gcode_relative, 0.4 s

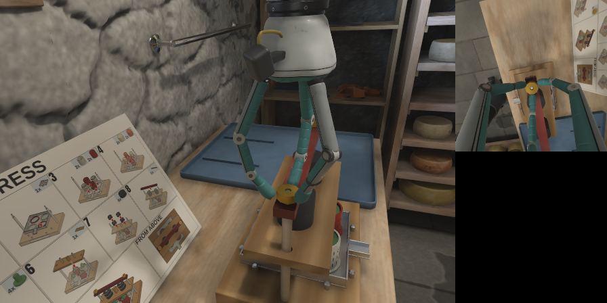R 467 290 238, 0 0 -100, 71 -70 0, 29, tips 0 -19 198, 23 10 200, -14 12 199. Base. Camera 428 622 453, 31 -85 -43, -95 -31 -6

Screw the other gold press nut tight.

G91 G1 X-1.3 Y-47.8 Z40.1 A0.0 B0.0 C0.0 S42.2
M100 (thumb) 0.0 -8.5 1.3
M100 (index) 0.4 3.3 -0.9
M100 (middle) -9.6 2.7 0.4
